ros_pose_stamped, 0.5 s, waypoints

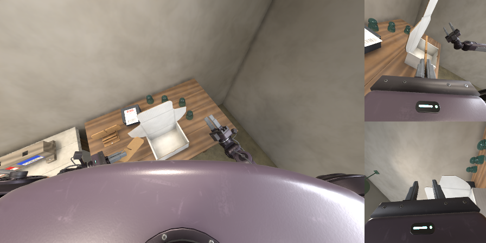R 423 -135 225, 70 60 39, 25 31 -92, 36. L 253 284 183, 55 -78 -29, -69 -63 37, 4. Base. Head 0 62. Camera 116 2 770, 47 0 -88, 0 -100 0
right_pose: {position: {x: 0.4228, y: -0.1346, z: 0.2254}, orientation: {x: -0.494, y: 0.249, z: -0.320, w: 0.769}}
right_gripper: {position: 0.0361}
left_pose: {position: {x: 0.2529, y: 0.2838, z: 0.1834}, orientation: {x: 0.774, y: -0.220, z: 0.464, w: 0.371}}
left_gripper: {position: 0.0040}
base: {forward: 0.0000, left: 0.0000, turn_left: 0.000}
head: {pan: 0.002, tilt: 1.082}

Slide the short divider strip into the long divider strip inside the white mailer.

right_pose: {position: {x: 0.4230, y: -0.1349, z: 0.2254}, orientation: {x: -0.494, y: 0.249, z: -0.320, w: 0.769}}
left_pose: {position: {x: 0.3284, y: 0.1168, z: 0.2305}, orientation: {x: 0.737, y: -0.015, z: 0.489, w: 0.467}}
left_gripper: {position: 0.0001}
